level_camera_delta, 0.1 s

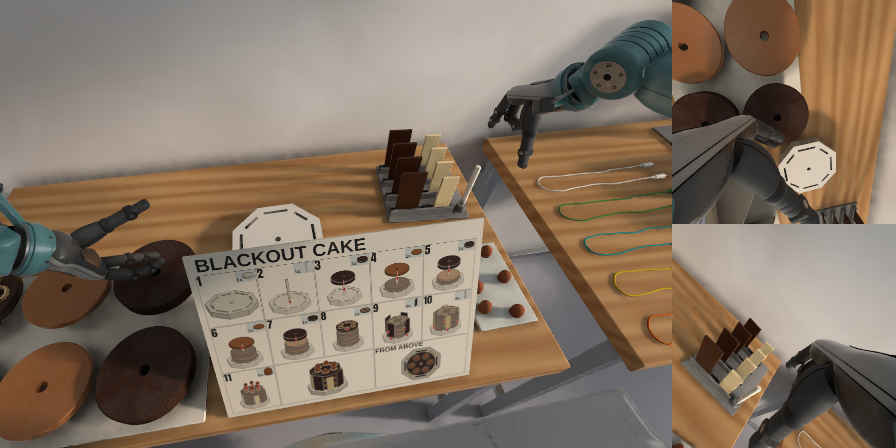R 316 388 498, 0 100 0, -18 0 98, 71, tips 15 -12 123, 16 105 124, 6 43 75. L -305 435 317, 68 27 68, 19 -96 19, 96, tips 15 12 123, 21 -106 124, 4 -106 125. Base. Head -10 52. Camera 1485, 0 79 61, 100 0 0

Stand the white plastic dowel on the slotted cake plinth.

R500503503500500500485t500511501i500489501m500500500 L500500500 B500500500
